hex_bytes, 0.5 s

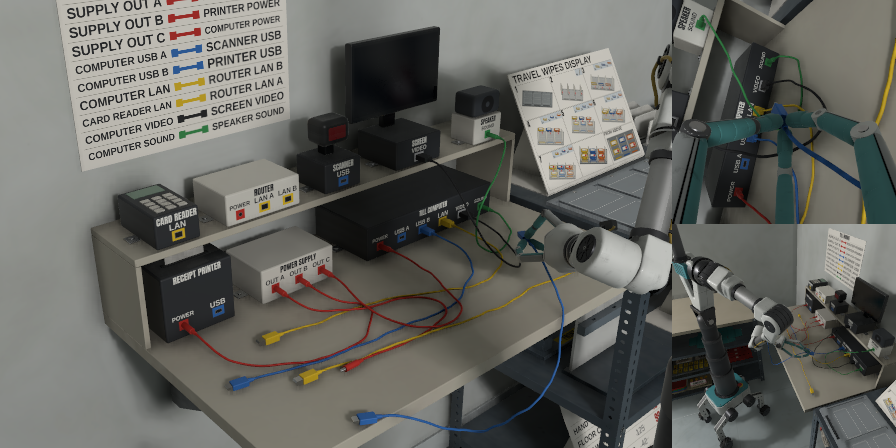R 362 684 1386, -18 35 92, -3 93 -36, 5, tips 0 -8 200, 8 4 201, -7 5 201. Base. Camera 1621, 0 42 91, 100 1 0

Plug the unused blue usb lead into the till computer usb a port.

3A8847A537E038E6E9FFF800800800800800800800800800800800800
